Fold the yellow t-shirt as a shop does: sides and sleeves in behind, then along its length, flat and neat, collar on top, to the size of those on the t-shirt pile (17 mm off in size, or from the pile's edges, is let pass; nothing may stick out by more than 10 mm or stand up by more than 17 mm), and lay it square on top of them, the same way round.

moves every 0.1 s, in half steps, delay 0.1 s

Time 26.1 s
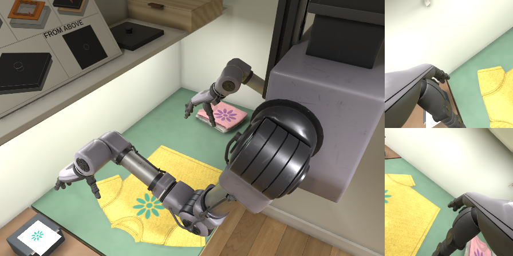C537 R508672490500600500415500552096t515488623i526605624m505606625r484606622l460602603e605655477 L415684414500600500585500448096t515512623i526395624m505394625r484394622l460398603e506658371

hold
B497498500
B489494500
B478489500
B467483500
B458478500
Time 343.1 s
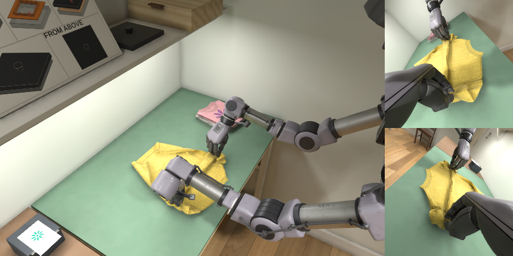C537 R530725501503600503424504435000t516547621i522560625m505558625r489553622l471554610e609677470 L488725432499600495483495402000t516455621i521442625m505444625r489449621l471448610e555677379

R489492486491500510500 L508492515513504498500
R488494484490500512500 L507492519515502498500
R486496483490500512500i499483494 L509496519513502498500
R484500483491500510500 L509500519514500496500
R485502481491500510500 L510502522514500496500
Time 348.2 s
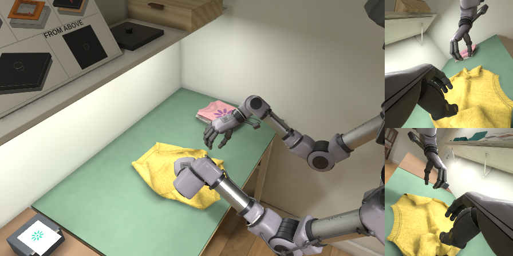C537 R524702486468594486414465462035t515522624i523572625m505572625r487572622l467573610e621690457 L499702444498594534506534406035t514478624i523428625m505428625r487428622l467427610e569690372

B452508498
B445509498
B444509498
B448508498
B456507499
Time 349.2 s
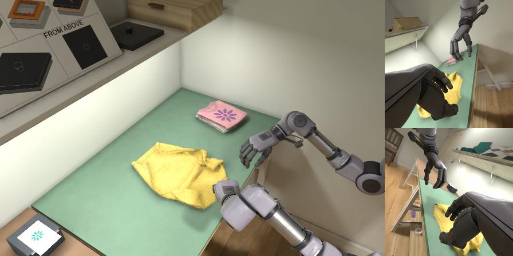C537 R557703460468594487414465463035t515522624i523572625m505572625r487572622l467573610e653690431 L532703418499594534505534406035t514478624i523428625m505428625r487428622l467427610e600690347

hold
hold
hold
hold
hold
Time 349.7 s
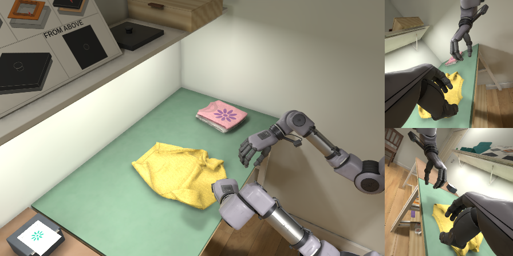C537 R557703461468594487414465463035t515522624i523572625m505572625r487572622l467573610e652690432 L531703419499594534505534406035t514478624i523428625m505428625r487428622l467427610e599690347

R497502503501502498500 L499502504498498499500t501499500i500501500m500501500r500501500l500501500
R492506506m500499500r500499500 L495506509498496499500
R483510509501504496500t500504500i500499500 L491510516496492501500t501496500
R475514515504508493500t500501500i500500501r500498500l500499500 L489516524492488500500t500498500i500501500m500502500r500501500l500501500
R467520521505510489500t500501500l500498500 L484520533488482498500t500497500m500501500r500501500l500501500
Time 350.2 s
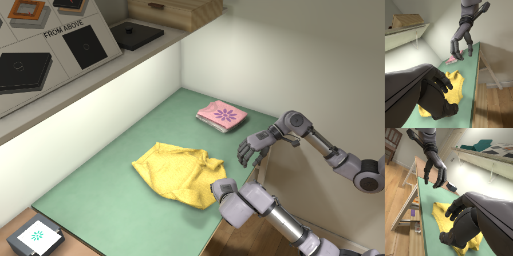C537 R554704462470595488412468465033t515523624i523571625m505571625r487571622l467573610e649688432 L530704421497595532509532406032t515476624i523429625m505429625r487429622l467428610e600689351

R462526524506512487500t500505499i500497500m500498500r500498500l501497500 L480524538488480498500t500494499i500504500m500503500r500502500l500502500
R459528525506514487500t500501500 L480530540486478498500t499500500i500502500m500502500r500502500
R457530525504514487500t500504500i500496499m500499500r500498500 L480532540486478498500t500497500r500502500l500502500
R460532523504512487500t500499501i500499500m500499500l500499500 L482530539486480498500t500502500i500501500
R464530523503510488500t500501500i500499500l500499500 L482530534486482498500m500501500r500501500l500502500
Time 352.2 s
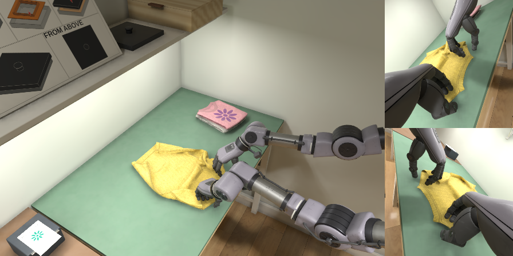C537 R535729474498600500401498485026t515527624i522568625m505567625r487568622l467569610e627659441 L520729438499600502543502410027t515474624i522433625m505433625r487432621l467432610e596673371

hold
hold
R498502499499500504500r500497500l501497500 L500500500504500501500t500498500i500502500m500502500r500502500l500502500
R498502499500500508500t500505500i500498500m500499500r501494500l501494500 L499500502508500502500t500496500m500501500r500505500l501505500
R498502499t500501500i500499500r500499500l500498500 L499502502t500500501i500501500m500501500r500501500l500502500
R498502499499500504500t500503500i500496500m500495500r500497500l501497500 L498502501504500501500t500498500i500503500m500504500r500503500l501503500
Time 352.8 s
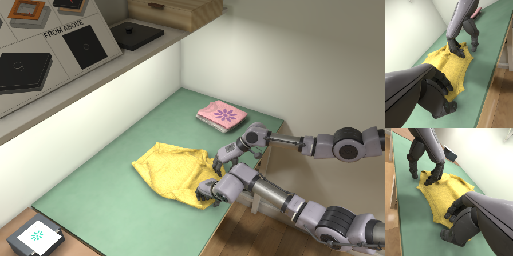C537 R535729474494600500401494485024t515528624i522567625m505567625r488564622l468565610e628661441 L520729438498600505543506410023t515472624i522434625m505434625r488435622l468435610e597674371

R496500501i500499500m500499500r500498500l500498500 L497502503t500498500i500501500m500501500r500504500l501503500
R498500499499500502500t501509498i500496499m500498499r500496500l501497500 L499502502t500489497i500505499m500503499r501506500l501504500
R496500499t502518495i499492498m500496499r500497500l501497500 L499502504502500501500t501480494i499509497m500504498l501504500
R496500499499500502500t502519494i499491497m500495498r500498500 Lt502480493i499510497m500505498
R494498500499500504500t502521491i499488496m500494498r500498500 L497500503503500503500t502482493i499510497m500506498r500502500
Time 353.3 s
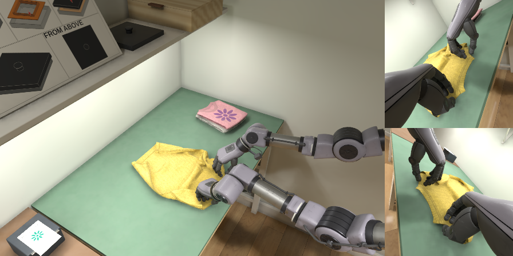C537 R534729474493600499401493485006t516540621i522560624m505562624r488561622l469562610e628661441 L519729439497600507543508410004t516459621i522441623m505439624r488440622l469439610e597674371

R496500499499500504500t502516493i499490497m500494498r500497500l500498500 L499500504503500503500t502486494i499508497m500505498l500501500
R498500499501500504500 L501500504504500501500i499509497m500505499r500502500l500502500
R498502499499500504500r500498500l500498500 L499500504504500501500t502489495r500502500l501503500
Rt502514493i499488496m500496499r500497500l501497500 Lt502489495i499510497m500503500r500503500
Lt499514506i500495502m500496503r500501500l501503500
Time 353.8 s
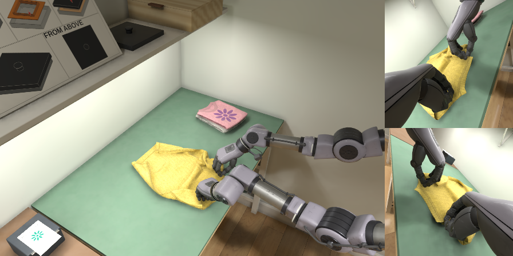C537 R533729473489599498402489485000t516547620i521558624m505557623r488558622l469559610e628662441 L519729440496599510543511410000t516451618i521443623m505445623r488443622l470442610e597675370

Rt502515493m500496499 Lt499510506i500499502m500499503r500504500l501505500
Ri499487496m500496499r500498500l500498500 Lt499508505i500501501m500501502r500505500l501506500
Rm500495499 Lt500500502i500503501m500504501l501507499
Rt502516492i499486495l500498500 Lt500497501i500505500m500505500r500505500
Rt502517492m500494498r500498500 Li500505500m500506500r500505500
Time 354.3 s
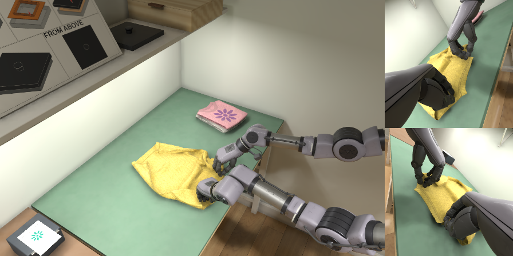C537 R533729474489599498402489485000t516547620i521557625m505556624r489555622l470556610e628661441 L519729440495599510543511410000t515459624i521444626m505445626r489449622l471450609e597675370

Rl500498500 Lt500495500i499506499m500506499l500501500
Ri499486495 Lt500495499i499506499m500506499
Rt503518491i499485494r500499500 Lt500495499i499506499
Lt500494498i500505499m500501499
Rm500494497 L500500500t500497499i500502499m500498499r500498500l500498500
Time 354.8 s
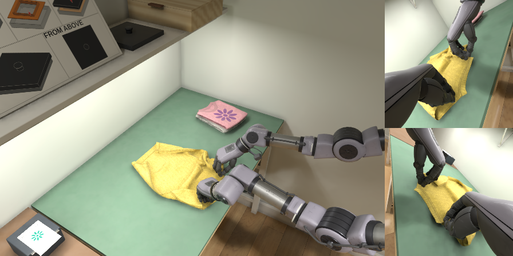C537 R533729474489599498402489485000t516547621i521557625m505556624r489553622l471554610e628661441 L519729440496599510543511410000t515458625i521448626m505451626r489453622l472452609e597675370

L501494498t500496499m500500499
L504492501496500499500t500501499i500499500m500497500r500495500l499496500
L509494505491500495500t500498499i500501499m500501500r500498500l500498500
L507498504491500495500t500500499i500498500m500497500r500495500l499495500
L504500499t501503499i500498499m500494500r499493500l499495500
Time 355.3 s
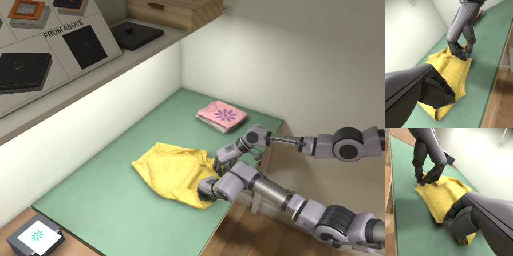C537 R533729474489599498402489485000t516547621i521557625m505556624r489552622l471554610e628661441 L520728441498600506543507410000t514460625i521450625m505449625r489449622l471448609e597674371

Lt501506499i501488501m500490500l498491500
Lt501509499i501491499m500489500r499493500l499494500
L500500500t500511500i501486500m500489500r499492500l498491500
Lt500511500i501488500m500490500r499492500l498489500
L501504498r499491500l498492500
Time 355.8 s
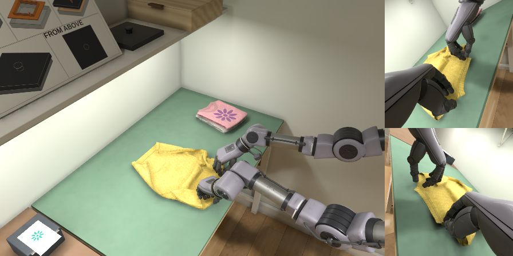C537 R533729474489599498402489485000t516547621i521557625m505556624r489552622l471554610e628661441 L521728440498600505543505410019t515471624i522438625m505435625r488438621l469437609e597673372

L500508500r499493500l499494500
L500508500i500498500
Lt500498500i500501500m500501500r500500501l500501500
L500502500501500502500t500498500r500501500l500501500
L499502502505500504500r500501500
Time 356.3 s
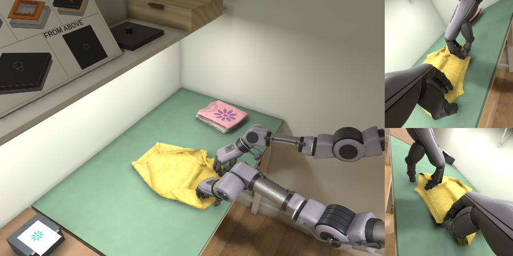C537 R533729474489599498402489485000t516547621i521557625m505556624r489552622l471554610e628661441 L520729440498600505543506410030t515476624i522431625m505431625r487431622l467430609e597673372

L499502504506500502500r500503500l501503500
L499504504504500501500t500493499i500503500m500501500r500505500l501505500
L499504504504500501500t501484496i499507498m500503499
L501504504504500501500t502479494i499510497m500505498r500504500l501503500
L499502504t502479493i499511497m500506498r500503500l501502500
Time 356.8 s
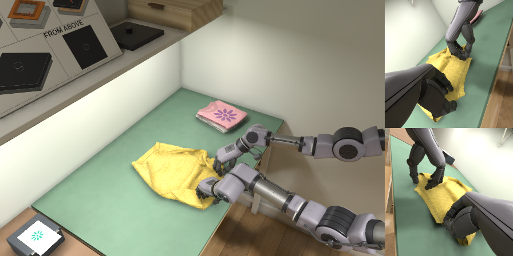C537 R533729474489599498402489485000t516547621i521557625m505556624r489552622l471554610e628661441 L520729441496600509543510410017t515467623i522436624m505433625r488436622l468435609e598674371

L497500503503500503500t502481492i499511497m500507498l500502500
Lt501487495r500502500l500502500
L499502502504500501500i499507497m500504499r500503500l501503500
L499500504506500502500t501491497i499509497m500504500r500504500l501504500
L499500504506500502500t499515507i500496502m500497503r500502500l500501500
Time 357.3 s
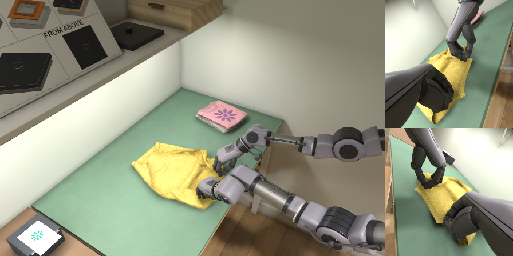C537 R533729474489599498402489485000t516547621i521557625m505556624r489552622l471554610e628661441 L520729442494599512543513411000t516451618i521443623m505441622r488440622l469439609e598675371

L499500502507500504500t499512506i500498502m500499503r500504500l501503500
L498500501507500504500t499508505i500500502m500501502r500505500l501504500
Lt499500502i500502501m500504501r500506500
L500502500i500504500m500505500r501506500l501504500
Lt500497501i499506500m500505500r501506500l501504500
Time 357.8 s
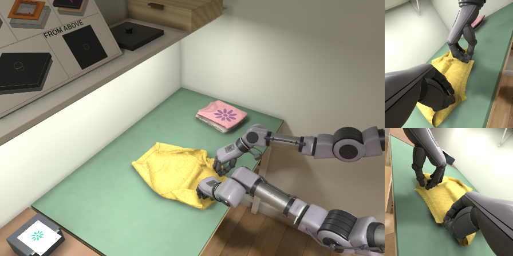C537 R533729474489599498402489485000t516547621i521557625m505556624r489552622l471554610e628661441 L519729443492598517542519411002t515459624i521442626m505443626r489447622l470444609e599676370

Lt500495500m500506500r501506500l501504500
Li499506500m500505500l501505500
Lt500495500i499507499m500506500l501505500
Lt500494498i500505498m500502499
Lt502481493i499511496m500505497
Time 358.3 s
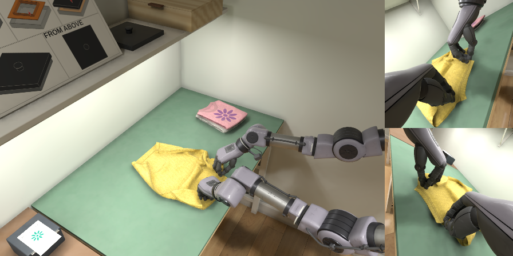C537 R533729474489599498402489485000t516547621i521557625m505556624r489552622l471554610e628661441 L519729443492598517542519411000t515458626i521448626m505450626r489453622l471451609e599676370

Lt503470487i499516493m500508495
R502498499 Lt504466484i498519492m500510495
R504496499501500502500
R507496496501500504500 L502500499
R511494493498500506500 L505498497
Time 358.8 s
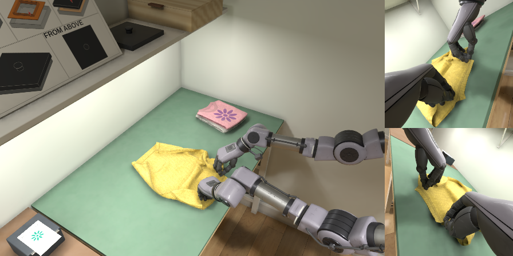C537 R533729473488599499402488485000t516547621i521557625m505556624r489552622l471554610e629664440 L519729443492598517542518411000t514452624i521447626m505449626r489453622l472452609e599676370

R513494491498500508500 L505500497m500510495
R517496491498500508500 L507500496
R520496489498500508500 L508500494500502500500
R522498490500500508500 L510500495500504500500
R519498491500500508500 L511500493500504500500
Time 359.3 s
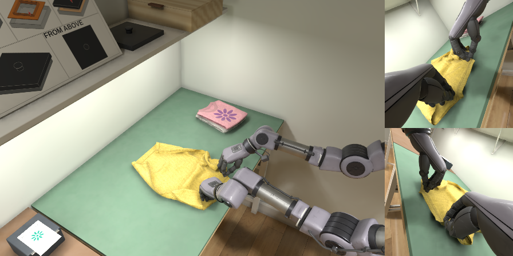C537 R538727471480598497403480486000t516547621i521557625m505556624r489552622l471554610e638677435 L521729442492598517541518411000t514452624i521447627m505449626r489453622l472452609e601679369

R519500491498500508500 L512500493500504500500
R516500494 L510500495
R511500497499500502500 L507500496
R504500499499500502500
hold
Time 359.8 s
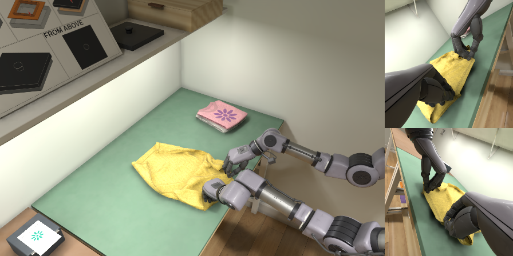C537 R541727469476597497404476486000t516547621i521557625m505556624r489552622l471554610e642682432 L523729440492598517540519410000t514452624i521447627m505449626r489453622l472452609e603681368

hold
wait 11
L500498500t505472486i498519492
R500498500 L500494500502502501500t504480491i499512496m500506496r500497500l499497500
L500492500504502501500t502493497i499509497m500504498l499498500
R500498500 L501492498506500502500t501506500i500501499m500498499r499493500l499497499
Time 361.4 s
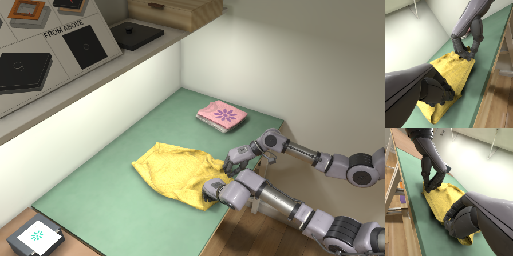C537 R541727469476597496404476486000t516547621i521557625m505556624r489552622l471554610e642682432 L523728440492598518539520410000t514453624i521447627m505449626r489451622l471450609e603681367

R501496498499500502500 L504490499510500503500t501503500i500503499m500501499r500498500l500498500
R502492499500500506500 L513490498513506506500t501504500i500499499m500497500r500496500l499495500
R504490499500500508500 L520490497515512506500t501500500m500499500r500500499l499498501
R504490499498500512500 L526494497517516505500t501502499i500496499m500496500r500496500l499495500
R504488501497500516500 L527494500519518506500t501499499i500495501m500499500r500499500l500499500
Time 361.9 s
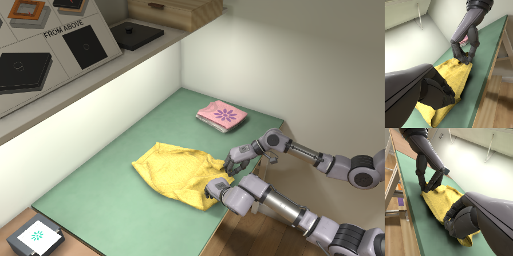C537 R542725469472596496405471486000t516547621i521557625m505556624r489552622l471554610e644684432 L526725440490595529533530411000t514460625i521450626m505447625r489448621l471446609e606685365

R504488499497500516500 L525498501519516506500t501502499i500499498m500497500r500496500l499496500
R506488500497500516500 L520500504517514505500t500501500i500498500m500499500r500499500l500499500
R504490499498500514500 L512504503514510502500t500505500i500496499m500496500r500496500l499496500
R502494499498500512500 L508506502512508502500t500502500i500496500m500498500r500498500l500499500
R502494499497500510500 L506508502510506501500t500505500i501494500m500495500r500495500l499495500
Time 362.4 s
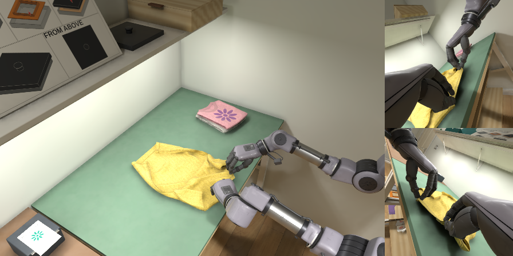C537 R542721469459591494410458487000t516547621i521557625m505556624r489552622l471554610e649688431 L532725441490589544520545413004t515463624i521444625m505444625r488443622l470442609e609689359

R502496501498500508500 L504508501508502502500t500507500i501492500m500493500r499493500l499493500
R502498501498500506500 L502506501506502502500t500510500i501490500m500490500r499491500
L502504501t500511500i501490500m500490500r499491500l498492500
R500500500499500502500 Lr499493500l499493500
hold
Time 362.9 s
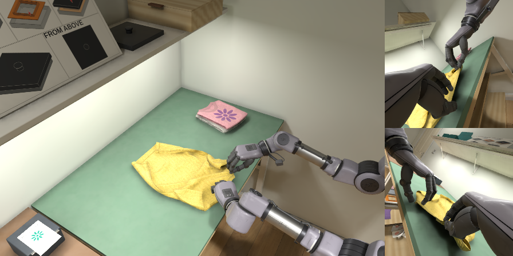C537 R543721469454588493413453487000t516547621i521557625m505556624r489552622l471554610e652690431 L532726442490587549517550415027t515474624i522432625m505432625r487432621l468433609e608690357

hold
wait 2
R500498500 L499500502m500499500l500499500
R501494498501500502500 Lt500501500i500499500r500499500
R499490498500500506500 L501500502500498500500
R499488496498500508500 L501500504i500498500m500499500r500498500l500499500
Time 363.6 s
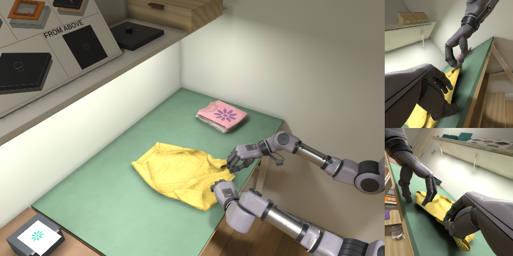C537 R543720469453588493413452487000t516547621i521557625m505556624r489552622l471554610e652690431 L532726442490587549517550415032t515477624i523430625m505429625r487429622l467429609e608690357

R501486498497500510500 L502500507500498500500r500499500l500499500
R499486498499500510500 L500500506500496500500t500502500m500498500r500499500l500498500
R497484495499500510500 L500500506500496500500m500499500r500499500
R497486495500500508500 L498500508502496501500i500499500m500499500
R497488497498500508500 L495500511504494501500m500499500r500499500l500499500
